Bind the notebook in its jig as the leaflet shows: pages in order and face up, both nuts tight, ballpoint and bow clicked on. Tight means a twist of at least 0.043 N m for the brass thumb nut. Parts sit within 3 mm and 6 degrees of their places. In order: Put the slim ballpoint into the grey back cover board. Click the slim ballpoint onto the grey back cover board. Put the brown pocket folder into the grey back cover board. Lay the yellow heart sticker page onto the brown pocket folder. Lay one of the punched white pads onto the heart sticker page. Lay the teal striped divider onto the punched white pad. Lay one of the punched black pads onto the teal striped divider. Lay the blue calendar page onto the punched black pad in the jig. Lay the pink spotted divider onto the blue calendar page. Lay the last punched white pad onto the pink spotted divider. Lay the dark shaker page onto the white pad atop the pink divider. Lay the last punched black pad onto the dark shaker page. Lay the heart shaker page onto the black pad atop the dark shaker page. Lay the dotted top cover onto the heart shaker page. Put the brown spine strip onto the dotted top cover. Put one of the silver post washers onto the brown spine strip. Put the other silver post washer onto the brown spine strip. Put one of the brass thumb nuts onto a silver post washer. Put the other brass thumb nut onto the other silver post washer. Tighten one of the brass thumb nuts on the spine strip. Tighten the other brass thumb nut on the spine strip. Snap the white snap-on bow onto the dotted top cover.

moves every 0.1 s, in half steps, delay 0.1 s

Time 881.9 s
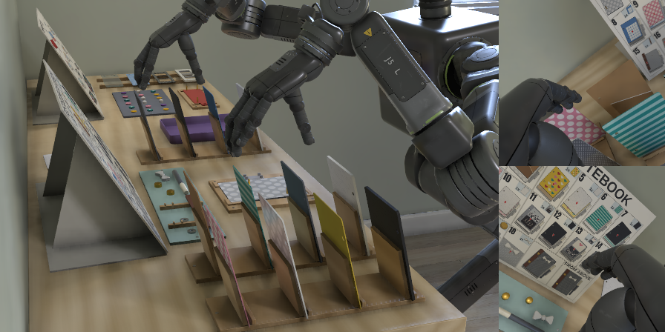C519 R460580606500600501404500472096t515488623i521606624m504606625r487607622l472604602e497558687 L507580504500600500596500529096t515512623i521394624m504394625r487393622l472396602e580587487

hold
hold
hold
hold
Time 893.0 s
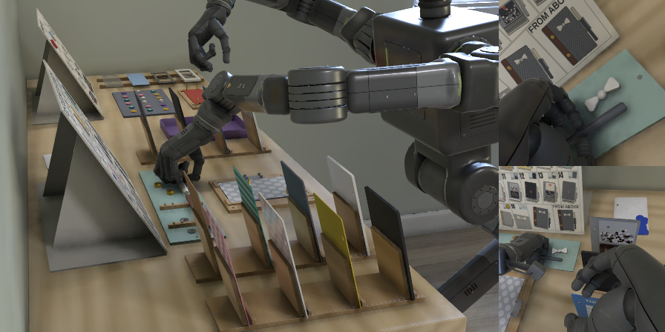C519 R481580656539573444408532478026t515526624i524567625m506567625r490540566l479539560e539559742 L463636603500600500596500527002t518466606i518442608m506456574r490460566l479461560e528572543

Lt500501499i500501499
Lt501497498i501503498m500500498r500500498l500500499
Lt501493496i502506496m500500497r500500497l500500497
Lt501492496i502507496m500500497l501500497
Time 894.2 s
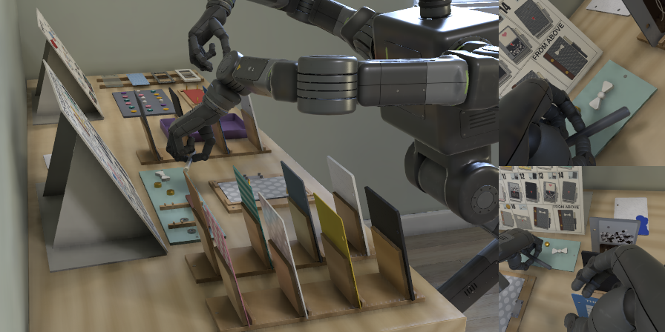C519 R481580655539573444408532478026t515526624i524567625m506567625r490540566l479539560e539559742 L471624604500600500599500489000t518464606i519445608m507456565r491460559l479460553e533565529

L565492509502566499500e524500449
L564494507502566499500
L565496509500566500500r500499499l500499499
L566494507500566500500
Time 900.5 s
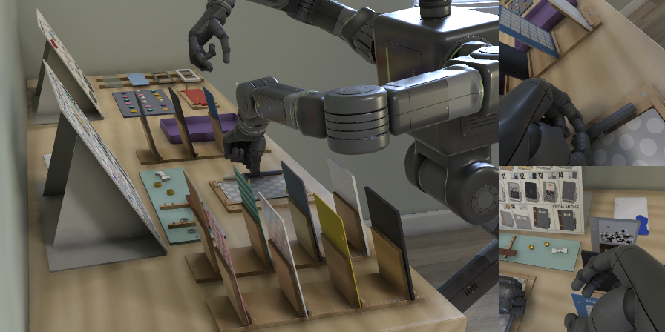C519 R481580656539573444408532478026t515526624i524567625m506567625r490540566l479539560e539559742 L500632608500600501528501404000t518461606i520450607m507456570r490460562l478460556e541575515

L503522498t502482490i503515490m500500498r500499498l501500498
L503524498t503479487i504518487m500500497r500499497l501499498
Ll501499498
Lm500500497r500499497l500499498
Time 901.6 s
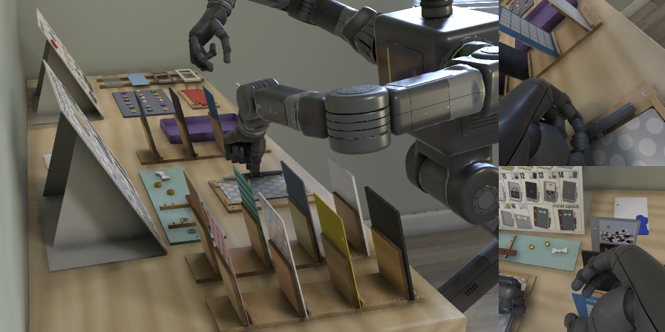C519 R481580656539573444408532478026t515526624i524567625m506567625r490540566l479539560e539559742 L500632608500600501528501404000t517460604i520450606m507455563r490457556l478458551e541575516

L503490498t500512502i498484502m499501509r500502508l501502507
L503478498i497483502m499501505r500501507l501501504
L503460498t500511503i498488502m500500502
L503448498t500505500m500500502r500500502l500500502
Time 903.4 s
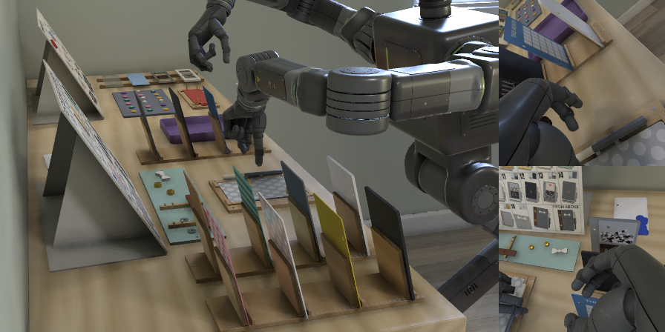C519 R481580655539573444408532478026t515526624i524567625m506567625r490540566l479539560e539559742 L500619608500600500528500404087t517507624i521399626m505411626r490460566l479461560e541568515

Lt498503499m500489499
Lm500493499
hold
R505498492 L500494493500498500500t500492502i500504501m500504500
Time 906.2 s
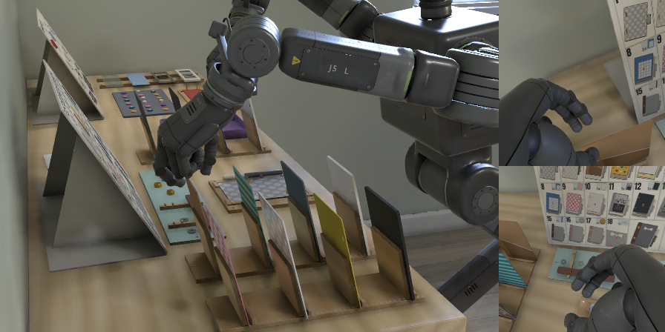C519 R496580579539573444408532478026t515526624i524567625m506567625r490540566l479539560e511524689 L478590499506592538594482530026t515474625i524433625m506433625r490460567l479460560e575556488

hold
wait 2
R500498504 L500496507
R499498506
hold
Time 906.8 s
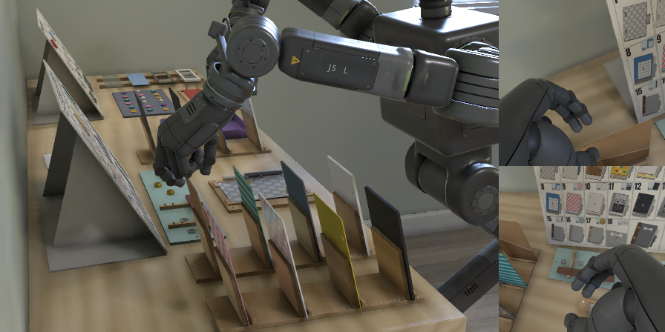C519 R496580579539573444408532478026t515526624i524567625m506567625r490540566l479539560e511524689 L478590500506592538594482530026t515474625i524433625m506433625r490460566l479460560e575556488

hold
hold
L505516511t500496500i500503500m500503500
L506536517t500494500i500504500m500505500
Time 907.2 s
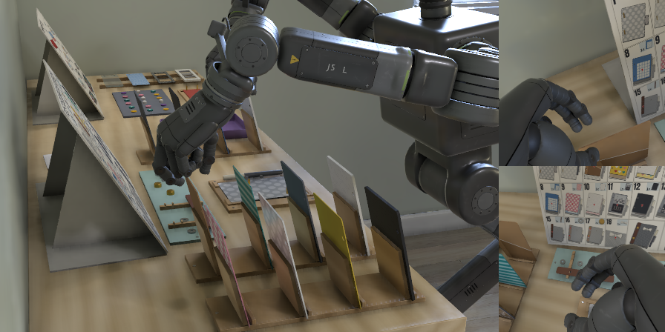C519 R495580579539573444408532478026t515526624i524567625m506567625r490540566l479539560e511524689 L478591500506592538594482530024t515473625i524434625m506434625r490460566l479460560e576557488

L507548522i500505500m500505500
L506542520t500495500i500505500m500505500
L504526514t500495500i500505500m500505500
Lt500495500i500505500m500505500
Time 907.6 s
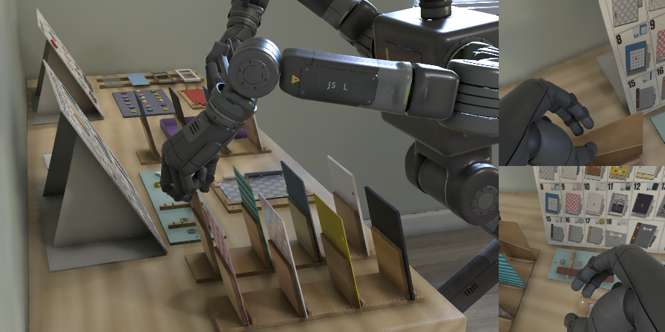C519 R495580579539573444408532478026t515526624i524567625m506567625r490540566l479539560e511524689 L479600503506592538594482530011t515466625i524440625m506441625r490460567l479460560e577560487

Lt500495500i500505500m500505500
L502496503t500495500i500505500m500505500
Lt500495500i500505500m500505500
L500494504i500504500m500502500
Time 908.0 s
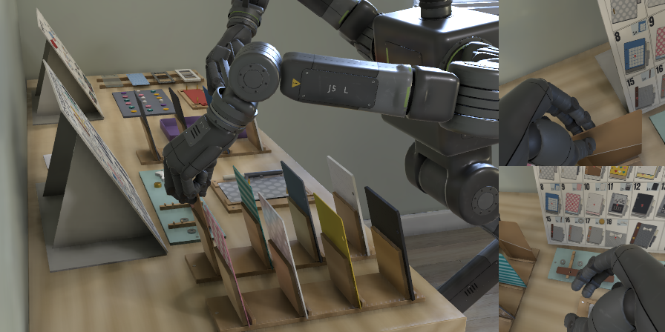C519 R495580579539573444408532478026t515526624i524567625m506567625r490540566l479539560e511524689 L479600504506592538594482530000t515461625i524446626m506446626r490460567l479460560e577560487

L500476504t501485494i498507497m500507496r500500498l500500499
L500454514t503471485i497513493m499513491r500500497l500500497
L494436546t506462477i496518490m498518488e484464512
L488438586r500500497l501500497
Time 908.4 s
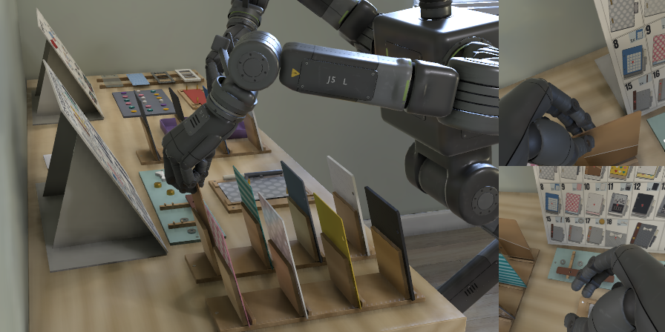C519 R495580579539573444408532478026t515526624i524567625m506567625r490540566l479539560e511524689 L478593507506592538594482530000t515457624i523447625m506447625r490460564l479460557e576557488

L479456616t505465479r500500497
L479480630499500498500t503466480i498521490m498517490r500500497l501499498
L502494629500500496500r500500497l500500498
L535498625503500493500e486478511
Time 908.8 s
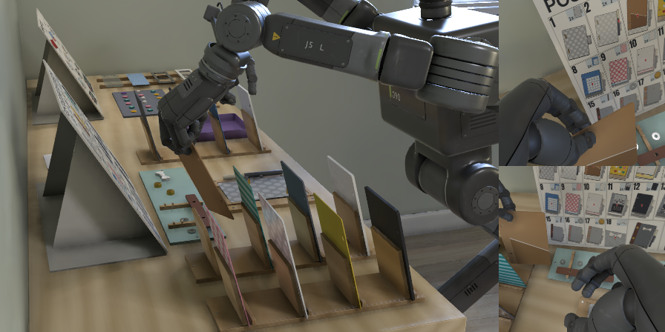C519 R495580579539573444408532478026t515526624i524567625m506567625r490540566l479539560e511524689 L475588530507593537594481530000t519456623i523445626m506449624r491460560l479460555e569552493

L573496610504500491500t499467480r500500497l500500498e508478502
L596496595504500488500e522484493
L605496583504500488500e527488490
L599498574504500488500t498467481r499499499l500499499e523488492
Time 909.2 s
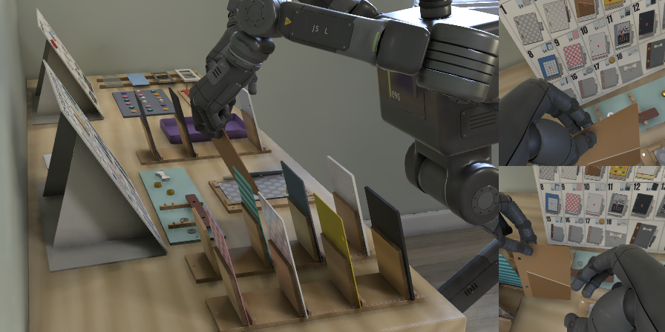C519 R496580579539573444408532478026t515526624i524567625m506567625r490540566l479539560e511524689 L491588550513591539592474530000t520456623i524446626m506449624r491460558l479460553e572548492

L578498559504502491500e518486495
R501498502 L556498543502502492500e507490500
L531498523t497467481m499515491r500499499l500499499
L513498509
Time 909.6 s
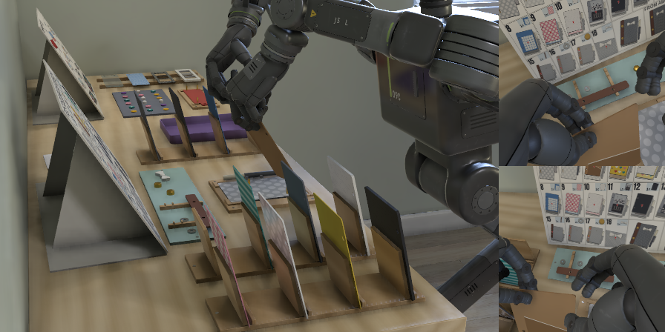C519 R495580579539573444408532478026t515526624i524567625m506567625r490540566l479539560e511524689 L503588558517590540591469529000t519456623i524446626m506449624r490459557l478459552e575546491

L503498501502500499500
L500498500t496467481r500498499
hold
R503504498498498497500t500505500i500495500m500496500
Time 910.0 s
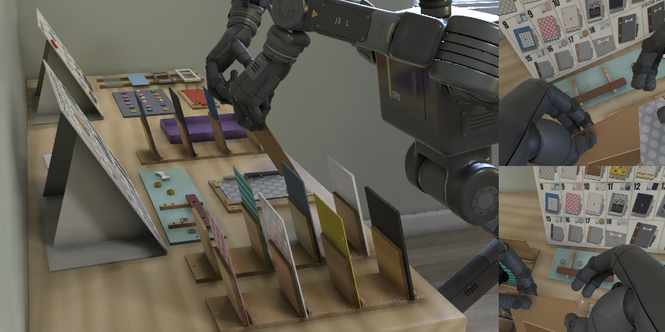C519 R495580579539573444408532478026t515526624i524567625m506567625r490540566l479539560e511524689 L503588558518589541591469529000t519457623i524446625m505449624r490457556l478458551e575546491

R505518492495494492500
R503530486493490485500t500505500i500494500m500496500
R505540482490488480500t500505500i500494500m500496500 L501498502t495467481i495520490
R505540482489488479500t500504500i500494500m500496500
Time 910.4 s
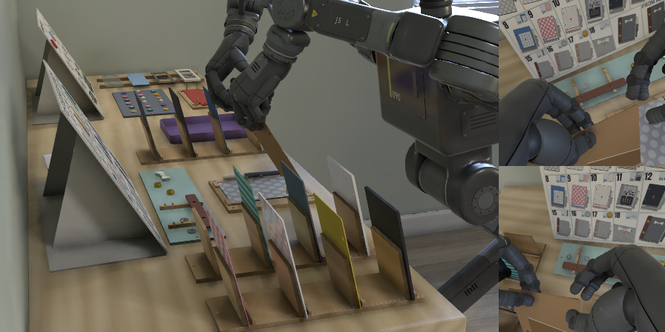C519 R496585576548567444412539472014t515532625i524561626m506562625r490540566l479539560e507531689 L503588558518589541591469529000t519457623i524446625m505449624r490457556l478458551e575546491

R506536484490490480500t500505500i500494500m500496500
R504524488492492488500t500505500i500494500m500495500
R504510495496496493500t500505500i500494500m500496500
Rt500501500m500495500
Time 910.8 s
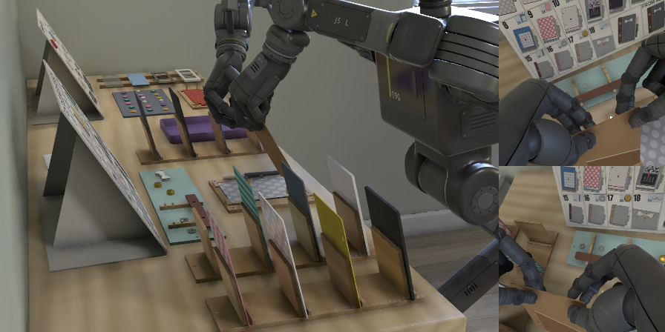C519 R497591574557559443418545465003t515537625i524553626m506557625r490540566l479539560e502539688 L503588558518589541590469529000t518457623i525446625m505448625r490457556l478458551e575546491

R501498502500500500500t500499499m500495500 Lt494467480
Rm500495500
Rt500510497i499494498m500498498l500500499
Rt502525491i497488495m499493495r500501498l500500497
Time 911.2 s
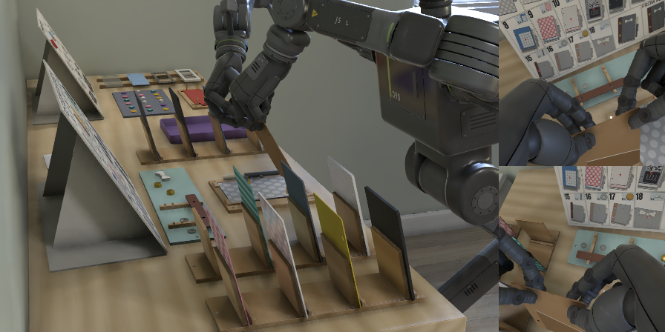C519 R497591574557559443418545465000t515537624i524551626m506551625r490540566l478539560e502540688 L504588558518589541591469529000t518457623i525446625m505448625r490457556l478458551e575546491

Rt504537482i494482491m499487491r500500497l501500497 Lt498475487i495515493m500512493
Rt505538479i493480489m499485490r500500497 Lt498491497i498505498m500504498
Ri492479489r500500497l501501497 Lt500501500i501500500m500499500
Rr500500497 Li501499500
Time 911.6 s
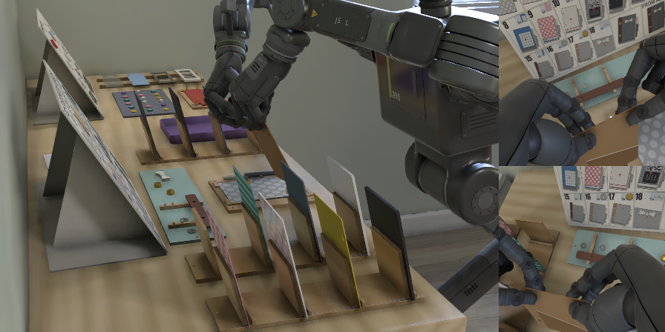C519 R497591574557559443418545465000t515540624i524550625m506551623r490540562l479539556e502540688 L504588558518589541591469529000t518459624i525445626m506448625r490457556l478458551e575546491

Rm499485491r500500497l500500498 Lt499501500i501498500m499498500
Rr500500497l500500498 Lt499501500i500498500m499497500
Lt498505500i500495500m500494500r500501501l500501501
Rr500501497l500501498 Lt497513499i499490499m501488500r500501502l500500503
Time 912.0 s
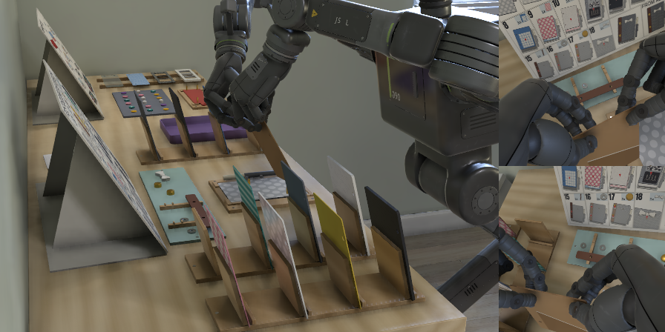C519 R497591574557559443418545465000t515541624i524550626m506551624r490540559l479540553e502540688 L504588558518589541591469529004t518462624i525442626m505444625r490457556l478458551e575546491

Lt498517500i499486500m501485501r500502506l500501504
Lt499512500i499490500r500501504l501503504
Rr500501499l500501499 Ll501502505
Lr500502503
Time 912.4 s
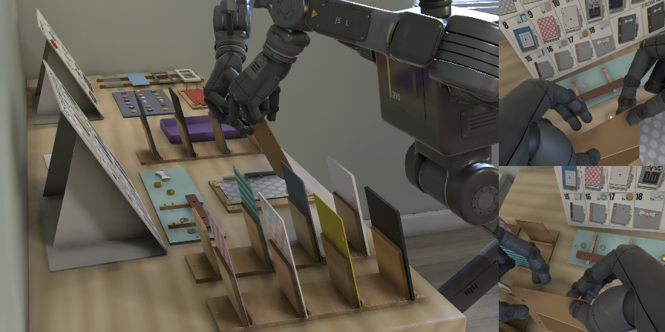C519 R497591574557559443418545465000t515541624i524550626m506551624r490541557l478541552e502540688 L504588558518589541591469529033t516477624i524429625m506429626r490459561l479461556e575546491

Lr500502503
Rr499501499 Lt499501500r500501503l500500502
R500500504501500497500
R495510515502500489500 Lr500499501
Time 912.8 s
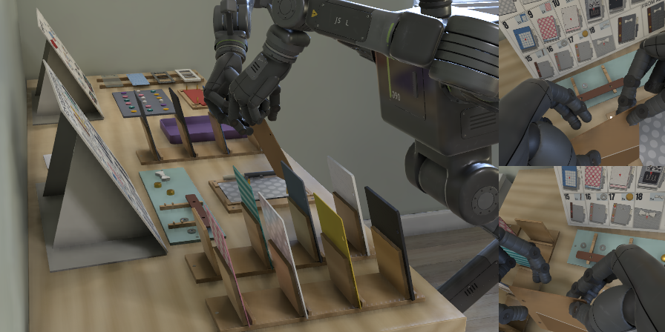C519 R497591574558559444418546465000t515541624i524550626m506551624r490542556l478542551e502540688 L504588558518589541591469529034t515478624i524429625m506429626r490461564l478461560e575546491

R487522527508500479500 Lr500499501
R478528540515502467500 Lr500499501
R474528548522502460500e489530502
R471526552530504457500e490522488
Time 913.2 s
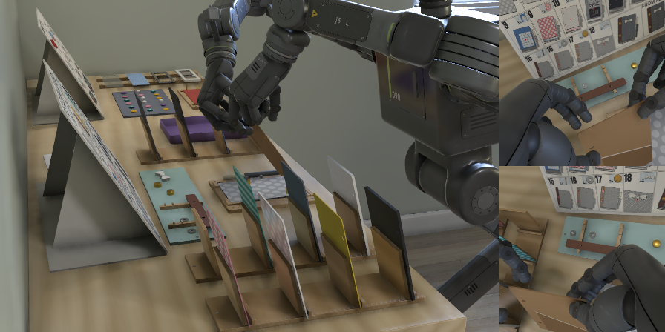C519 R494596581568552448429564471000t515541624i524550626m506551624r490542556l478542551e500546690 L503588558518589541591469529034t515478624i524429625m506429626r490460566l478461560e575547491

R472522549536504456500
R476526548538504455500
R478532547538504455500
R482542547536504453500
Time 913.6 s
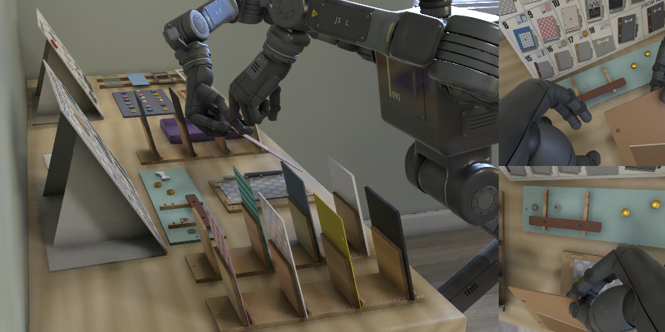C519 R489601590580540457451587491000t515541624i524550626m506551624r490542556l478542551e498550685 L504588558518589541591469529034t515478624i524429625m506429626r490460566l478461560e575546491

R485548547536504453500i493478488m499486491r500501500
R488558548536504453500
R490560544533504455500e487546454
R493558530523502469500
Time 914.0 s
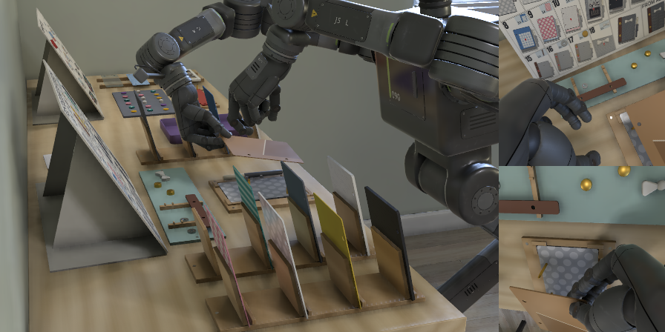C519 R486611600589523462482597515000t515541624i523550626m505551624r490543556l478542551e495559677 L503588558518589541591469529034t515478624i524429625m506429626r490460566l478461560e575547491

R498546515510500486500
R502528506
R502514503502500499500
hold
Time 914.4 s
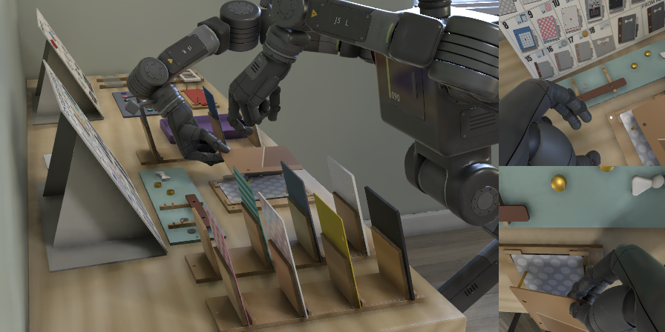C519 R486617602591519462488597519000t515541624i523550626m505551624r490543556l478542551e494563675 L504588558518589541591469529034t515478624i524429625m506429626r490460566l478461560e575547491

hold
hold
hold
R505498492499502498500
R506500487500504496500
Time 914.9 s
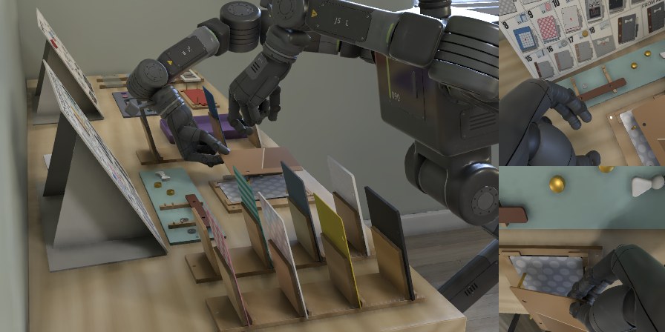C519 R486618601591518462489597520000t515541624i523550626m505551624r490543556l478542551e494563674 L504588558518589541591469529034t515478624i524429625m506429626r490460566l478461560e575547491

R506502484501506494500
R506502487501506494500
R505500490m500486492
R504500495501502497500
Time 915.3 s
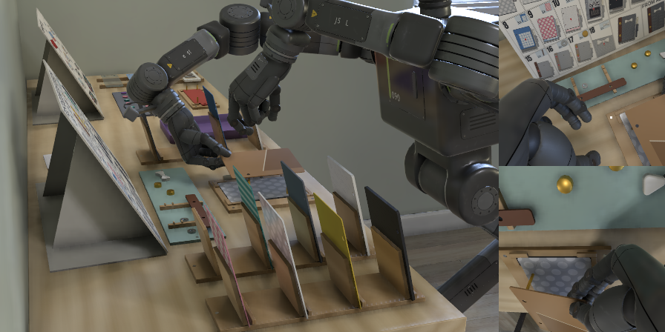C519 R487618598590515459493598521000t515541624i523550626m505551624r490543556l478542551e494565672 L503588558518589541591469529034t515478624i524429625m506429626r490460566l478461560e575547491

hold
hold
hold
R502504503503498498500
R502512503505496497500
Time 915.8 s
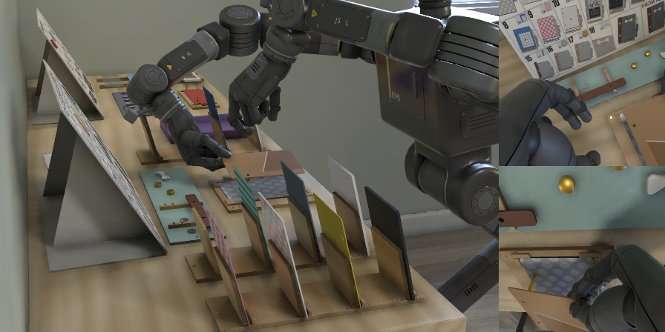C519 R487618598590515459494598521000t515541624i523550625m507552624r490543556l478542551e494565672 L504588558518589541591469529034t515478624i524429625m506429626r490460566l478461560e575547491

R501518502506498498500
R501516502
R501510502500500500500
hold
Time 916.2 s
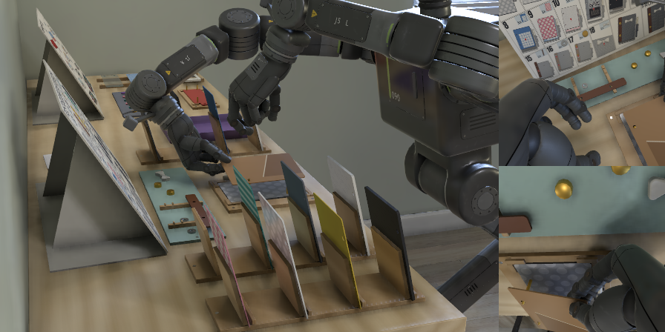C519 R487622598591515460494597524000t515541624i523550625m507552624r490543556l478542551e494567670 L503588558518589541591469529034t515478624i524429625m506429626r490460566l478461560e575547491

hold
hold
R503496501t503520492i497488495m499493497 L507494481t500496500i500504500m501504499
R504494502t500501500i500499500m500499500 L515490457499500503500t501491499i499505499m500506498l500500499
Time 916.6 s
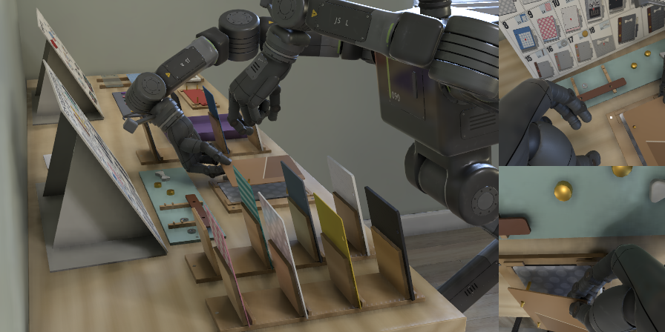C519 R487622598591515461495597524000t515541624i523550625m507552624r490543556l478542551e494567670 L504588558518589541591469529034t515478624i524429625m506429626r490460566l478461560e576547491

R503492501t500499500i500501500m500501500 L525486424t500499501i500502500m500503500l501500500
Rt500499500i500502500m500502500 L534484400499500506500t500497500i500502500m500502500
R501494502t500499499i500503500m500502499 L538482381497500507500t501485496i499509498m500508498r500500498l500500498e589526469
R499496503t500499499i501507501m500502499 L539482375497500507500t499500500i500500501m500499500r500500501l499500500
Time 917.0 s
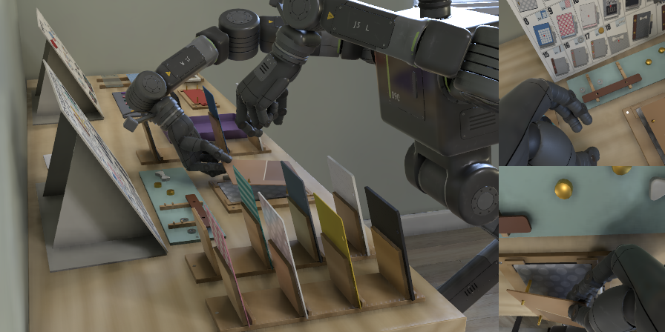C519 R487621598591515461495597524000t515537625i523550626m507554625r490543556l478542551e494567670 L508585542515590541591471529024t515472624i524434625m506434625r490460566l479461560e590552485

R484492508t500493499i500511499m500509500r500498503l501498502 L540486373497500507500t500505501i500497501r500500501l500500501
R470486512t500487500i500520499m500512501r500497504l501497503 L539492375
R467456512498500504500t500491501i500514499r500498507l500498505 L538500374498500504500l501500500
R479428504496498512500m499505501e503456501 L538506374496500505500t500501500
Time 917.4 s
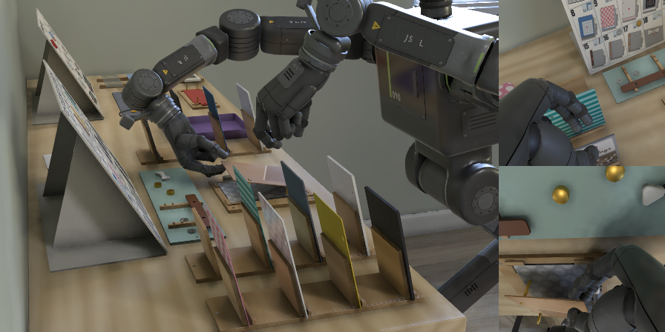C519 R483619599591515460495597524022t515528624i523564625m507564625r490541559l479539554e494566668 L515583517512591540592475529025t515473624i523433626m506433625r490460566l479461560e606559481

R498414489488496529500i500501500r500500504l501500503e507430526 L539512375497500507500
R517420475480494546500l501500502e513420546 L541516374497500507500
R529430467474494557500r500500502e518422557 L538522381499500506500
R531436466474494559500r500500502l500500502e524424556 L534522390497500507500
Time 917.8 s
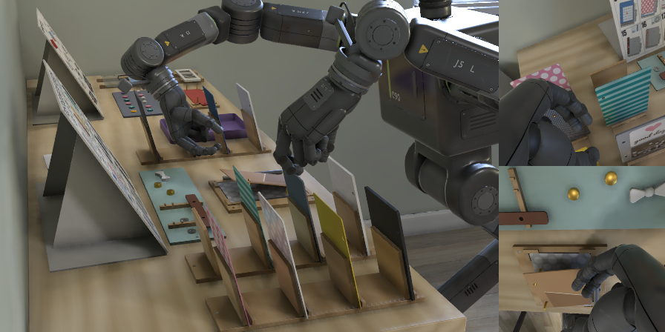C519 R483605596587531461472595514027t515526625i523568625m506567625r490540564l479539558e496552676 L523587492508592539593479530026t515473624i523433626m506433625r490460566l479461560e617564481

R531438466474494559500 L528518413
R531438466472494560500 L519510440
R533438467472492560500 L509502470498500501500
R533440467472492560500 L505498492
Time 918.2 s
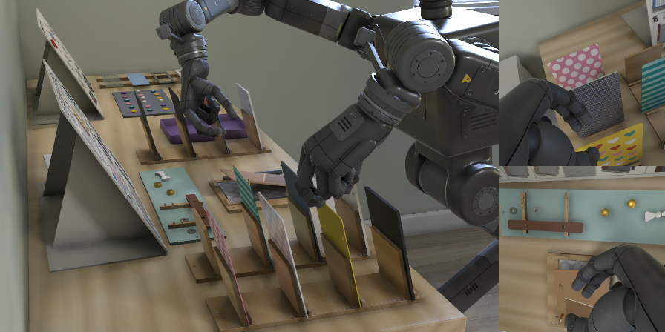C519 R488595588570556457436577496027t515526625i523568625m506567625r490540566l478539559e502539685 L527590476506592538594482530026t515473624i523433626m506433625r490460566l479461560e620566481

R535440466472494560500e537436524
R533442467473494558500
R530450473478494547500
R521464482483496537500
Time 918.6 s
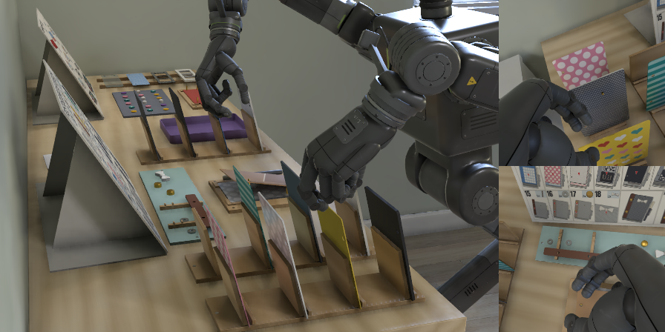C519 R494584581547571448412544481027t515526625i523568625m506567625r490540566l478539559e509528689 L528590475506592538594482530026t515473624i523433626m506433625r490460566l479461560e620566481

R512480490490498521500 L499498503
hold
hold
hold
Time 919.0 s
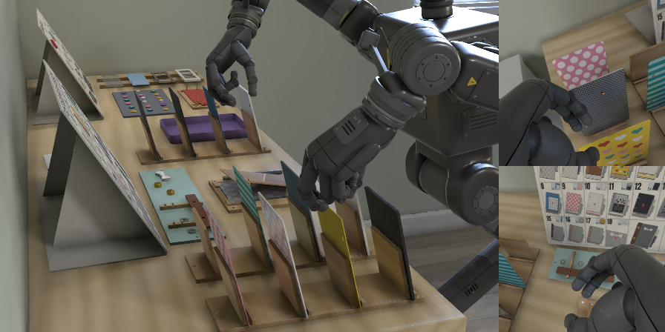C519 R495581579539574444408532478027t515526625i523568625m506567625r490540566l478539559e511525689 L528590475506592538594482530026t515473624i523433626m506433625r490460566l479461560e620566481

hold
L504514510t500496500i500506499m500504500
L505534518
L505546523t500496500i500505500m500505500
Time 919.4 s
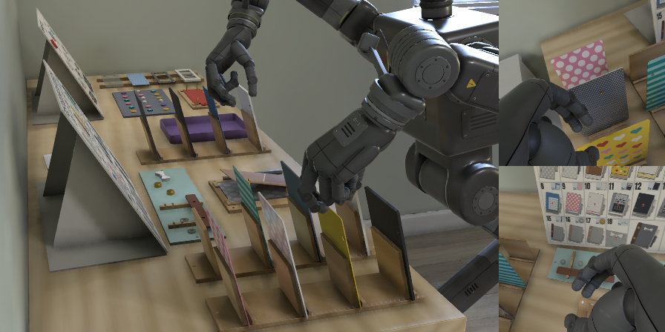C519 R495581579539574444408532478027t515526625i523568625m506567625r490540566l478539559e511525689 L528594477506593537594482530019t515471624i524437625m506436625r490460566l479461560e621567482

L504542521t500496500i500504500m500505500
L502526515i500504500m500505500
L503510508t500497500i500505500m500505500
Lt499496500i500504500m500505500
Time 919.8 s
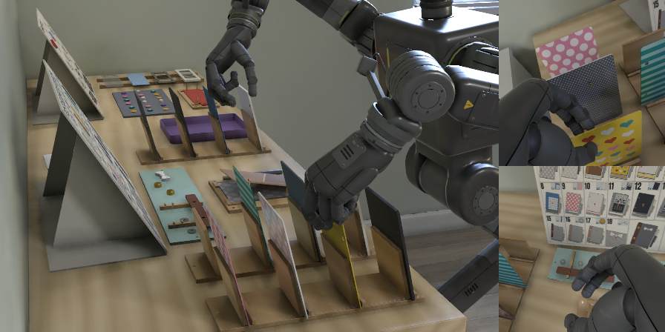C519 R495581579539574444408532478027t515526625i523568625m506567625r490540566l478539559e511525689 L528600479506593538594482530010t516467624i524442625m506442625r490460566l479461560e623568482

Li500505500m500505500
Lt500496500i500505500m500505500
L502492503t500496500i500505500m500505500
L504474507t500496500
